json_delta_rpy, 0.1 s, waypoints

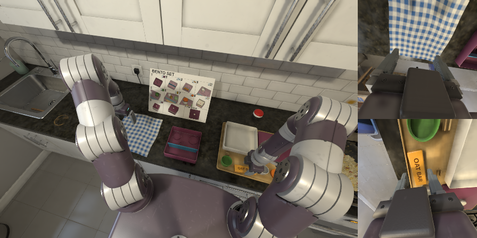R 331 -273 62, 0 0 -100, 100 7 0, 51. L 395 425 168, 0 0 -100, 0 -100 0, 94. Base. Camera 13 17 827, 57 15 -81, 25 -97 0

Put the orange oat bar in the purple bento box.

{"right": {"position": {"x": 1.1, "y": -3.7, "z": -2.9}, "rotation": {"roll": -0.2, "pitch": -0.1, "yaw": 0.0}}, "left": {"position": {"x": -0.9, "y": 1.1, "z": -0.5}}, "base": {"forward": 0.1, "left": 0.1, "turn_left": 0.0}}
